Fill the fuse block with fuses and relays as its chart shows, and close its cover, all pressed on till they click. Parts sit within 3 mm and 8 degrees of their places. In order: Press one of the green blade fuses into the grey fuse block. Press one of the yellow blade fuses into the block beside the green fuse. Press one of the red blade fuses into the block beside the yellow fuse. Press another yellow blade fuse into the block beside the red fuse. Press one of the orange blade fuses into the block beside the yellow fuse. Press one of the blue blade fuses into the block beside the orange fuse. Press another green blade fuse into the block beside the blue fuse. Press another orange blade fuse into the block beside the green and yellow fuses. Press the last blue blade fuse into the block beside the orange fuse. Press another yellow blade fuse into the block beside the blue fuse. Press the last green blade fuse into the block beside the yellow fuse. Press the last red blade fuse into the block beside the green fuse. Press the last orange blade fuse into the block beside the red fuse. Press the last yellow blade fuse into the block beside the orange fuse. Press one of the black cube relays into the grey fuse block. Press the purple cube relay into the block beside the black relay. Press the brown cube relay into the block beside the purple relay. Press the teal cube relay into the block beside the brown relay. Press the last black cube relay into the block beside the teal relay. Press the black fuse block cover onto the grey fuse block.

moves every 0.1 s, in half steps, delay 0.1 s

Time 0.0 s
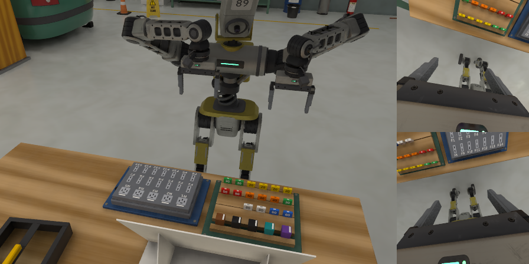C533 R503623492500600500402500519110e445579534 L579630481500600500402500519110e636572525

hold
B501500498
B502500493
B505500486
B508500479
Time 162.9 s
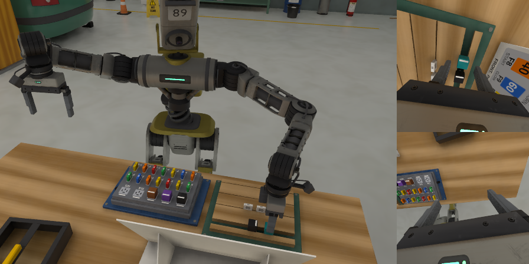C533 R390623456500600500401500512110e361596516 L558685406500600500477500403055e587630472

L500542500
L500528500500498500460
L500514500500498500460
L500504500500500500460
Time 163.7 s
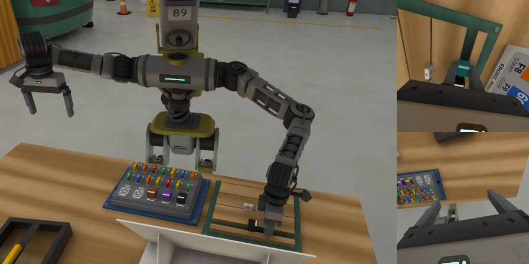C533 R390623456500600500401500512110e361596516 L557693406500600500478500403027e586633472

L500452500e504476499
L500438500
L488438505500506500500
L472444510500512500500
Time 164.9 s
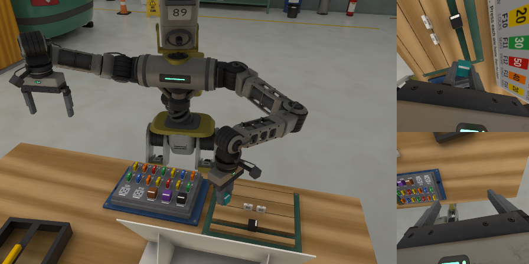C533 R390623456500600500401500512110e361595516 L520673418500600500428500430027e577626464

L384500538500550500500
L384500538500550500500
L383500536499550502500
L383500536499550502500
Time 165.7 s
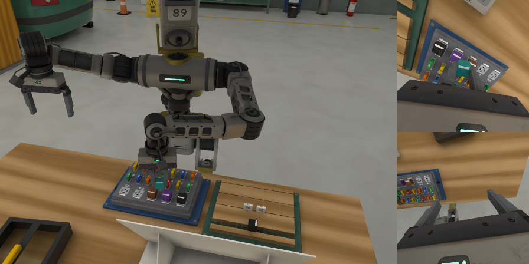C533 R390623456500600500401500512110e361596516 L470673434500600500400500498027e541626453

L426516524499532502500
L447526517500524500500
L466538511500516500500
L479544506499508502500
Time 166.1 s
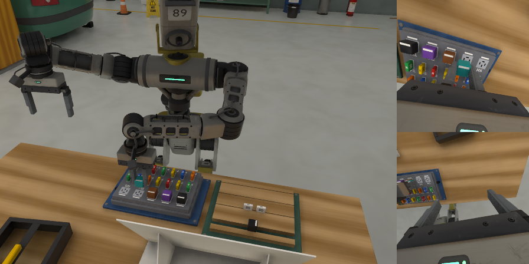C533 R390623456500600500401500512110e361596516 L455677438500600500402500520027e526627454

L491530503499504502500
hold
hold
hold
hold
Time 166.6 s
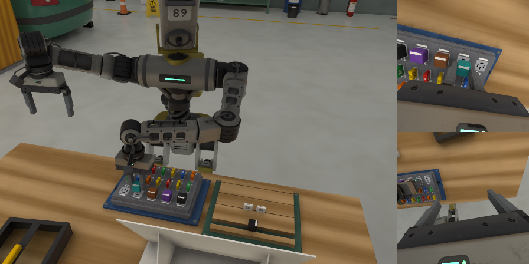C533 R390623456500600500401500512110e361596516 L453682439500600500403500523027e524630454

hold
L500504500
L500508500
L502512501
L500510500
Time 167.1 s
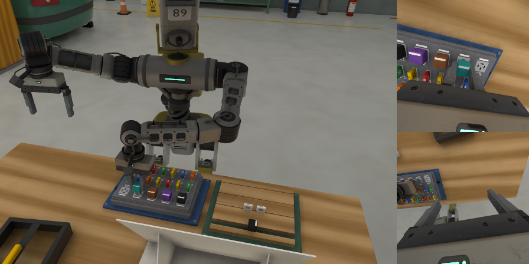C533 R390623456500600500401500512110e361596516 L453683439500600500403500523027e524630454

L500510500
L500512500
L500514500
L500516500
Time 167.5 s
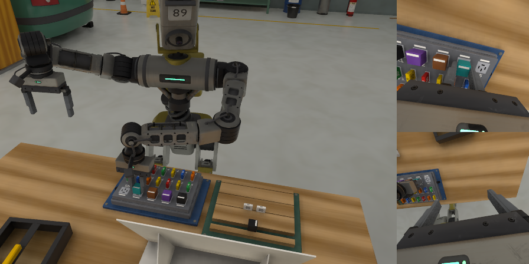C533 R390623457500600500401500512110e361596516 L453685439500600499403500523027e524631455

L500518500
L500520500
L500524500
L500526500
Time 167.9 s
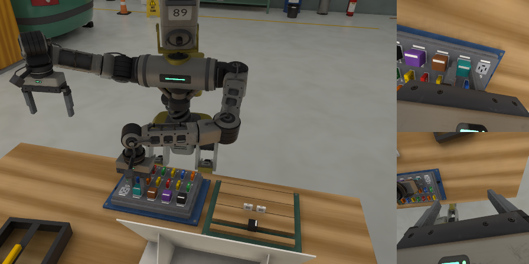C533 R390622457500600500401500512110e361596516 L453686439500600499403500523027e524632455

L500520500
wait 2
L500510500
L500502500500500500514
L500500500
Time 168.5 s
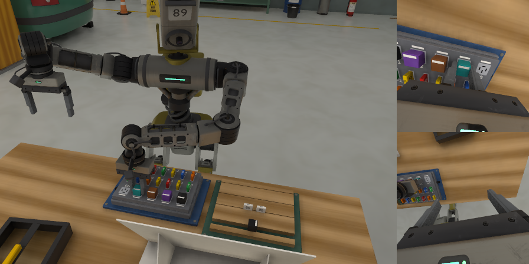C533 R390623457500600500401500512110e361596516 L453687439500600500403500523027e524633455

hold
hold
L500498500
L500490500
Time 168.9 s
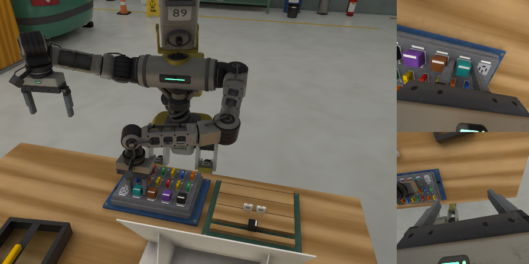C533 R390623456500600500401500512110e361596516 L453687439500600499403500523041e524633455

L500480500
L500468500
L502460499501498498500
L514464496501494498500e512474495
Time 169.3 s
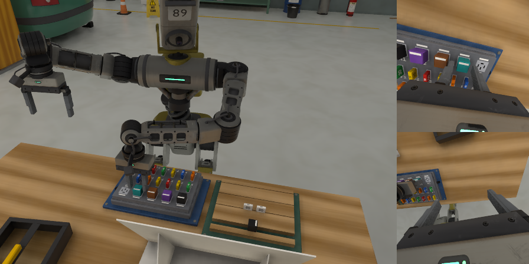C533 R390623456500600500401500512110e361596516 L454682439500600499403500523041e524631454

L526476491502486501500
L551486484500474500500
L574492476500464500514
L595496468500454500500
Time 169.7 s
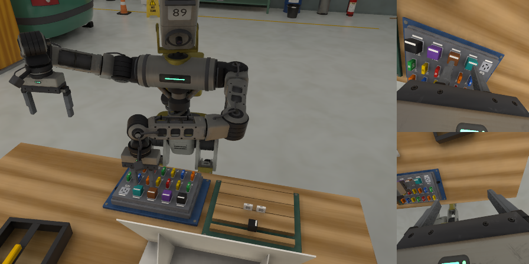C533 R390623456500600500401500512110e361595516 L461677436500600499400500509046e529627453

L610498462500446500500
L616498460500442500500
L618500462502442501500e599500517
L618502462502444501500e592496521
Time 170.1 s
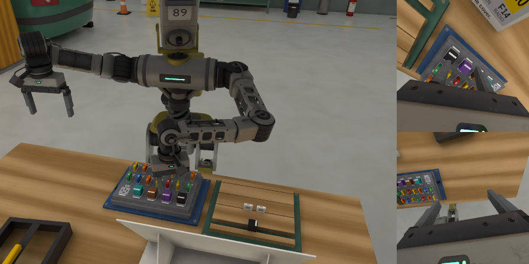C533 R390623456500600500401500512110e361595516 L485676428500600499405500469055e549629454

L618500460501444498500e582494525
L616500460501442498500
L616500462500442500500
L618502462500442500500
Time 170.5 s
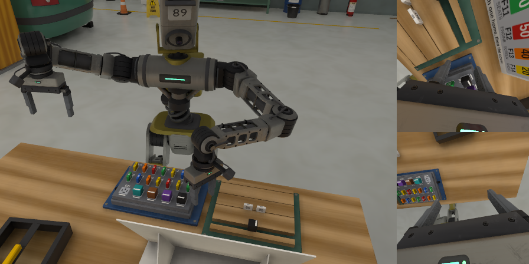C533 R390623456500600500401500512110e361596516 L510676420500600500427500432055e568628459

L616500462500444500500
L606504465501448498500
L593506469501454498500
L573516474500464500500e524496518
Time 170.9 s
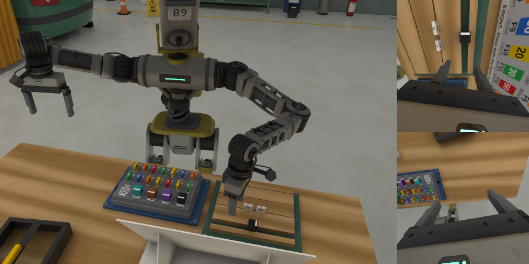C533 R390623456500600500401500512110e361596516 L534677413500600500459500409055e580628466

L556524481498474499500
L535536488498484499500
L521540494500490500500
L509528497
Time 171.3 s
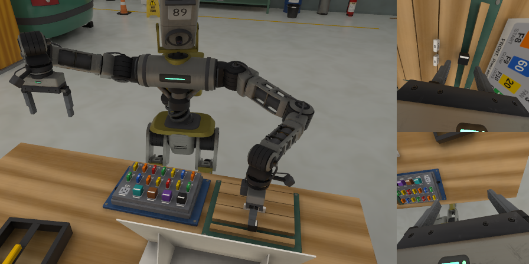C533 R390623456500600500401500512110e361595516 L545683409500600500476500403055e584629469

L502510499
hold
hold
L498520499
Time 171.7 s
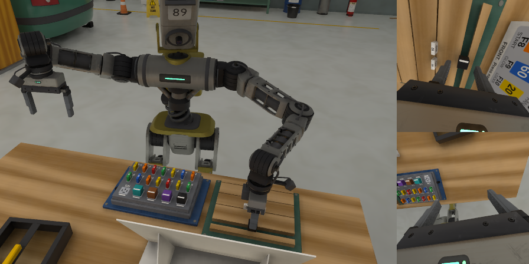C533 R390623456500600500401500512110e361595516 L545685409500600500477500403055e584630470

L498538499
L500540500
L500528500500498500460
L500516500500498500460
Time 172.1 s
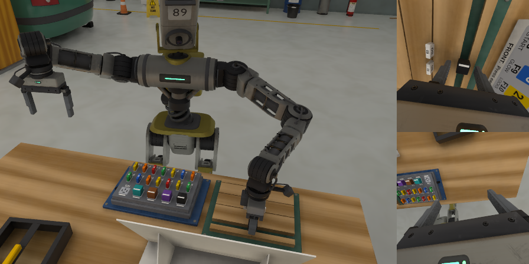C533 R390623456500600500401500512110e361595516 L545692409500600500477500403054e584633470

L500506500500500500460
hold
L500500500
L500488500
L500472500
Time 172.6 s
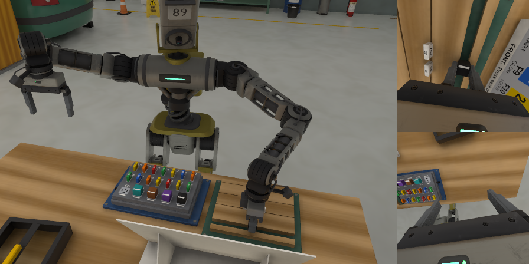C533 R390623456500600500401500512110e361595516 L545693409500600500478500403027e583633470

L502452501
L498438501
L486438504500506500500
L472444508500512500500
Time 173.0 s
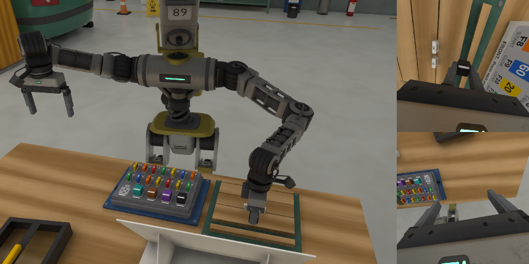C533 R390623456500600500401500512110e361595516 L545682409500600500477500403027e584630470

L449456516500522500500e489478488
L428468524500532500500
L405482530501542498500
L390492534500548500500
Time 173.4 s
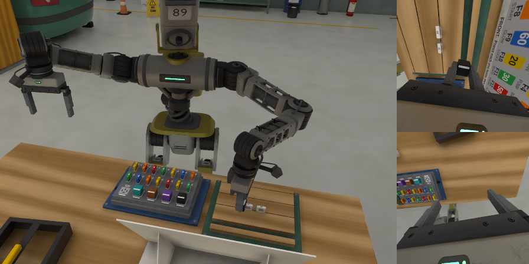C533 R390623456500600500401500512110e361595516 L533673413500600500459500409027e582626467

L383496536500550500500
L384498538500550500500
L384500538500550500500e429496466
L382500538500550500500
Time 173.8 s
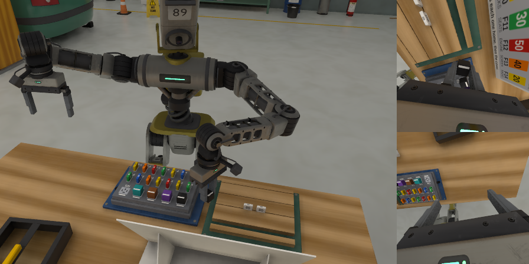C533 R390623456500600500401500512110e361595516 L508673421500600500429500430027e570627460

L382500538502550501500
L385500537502550501500
L385500537499550502500
L382500538499550502500
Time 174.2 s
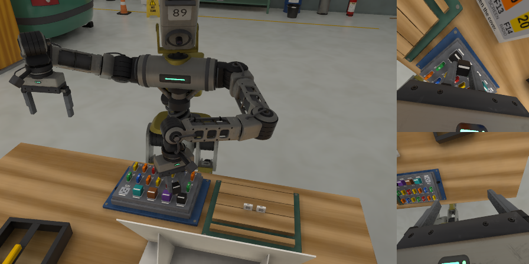C533 R390623456500600500401500512110e361595516 L482673429501600500408501461027e551627454

L382500538500550500500e399492497
L387500537500550500500e401486504
L394502533499546502500
L406508528499540502500
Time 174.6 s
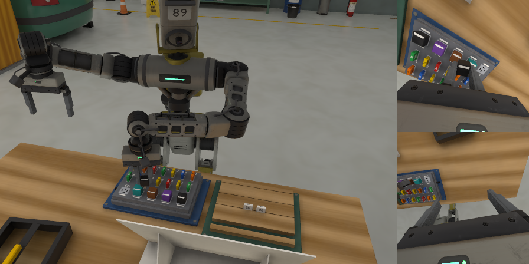C533 R390623456500600500401500512110e361595516 L458673437501600500400501498027e529625453

L426516524499532502500
L446526519499524502500
L466538511500516500500
L480544504500508500500
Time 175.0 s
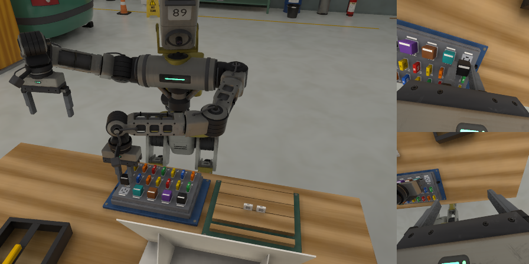C533 R390623456500600500401500512110e361595516 L443677441500600500402500520027e514626456

L491530503499504502500
hold
hold
hold
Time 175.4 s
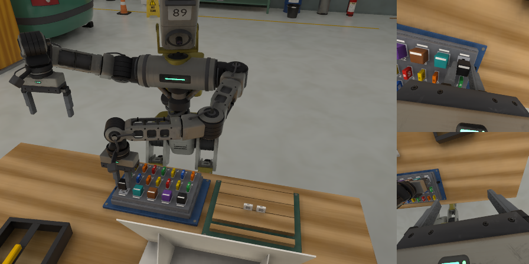C533 R390623456500600500401500512110e361595516 L441682442500600500403500523027e511629458

hold
L500504500
L500508500
L500510500
L500510500
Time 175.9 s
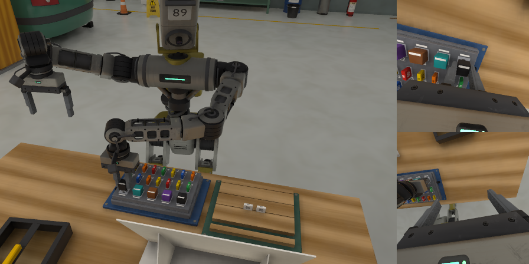C533 R390623456500600500401500512110e361595516 L441683442500600500403500523027e512630458

L500510500
L500512500
L500516500
L501516498
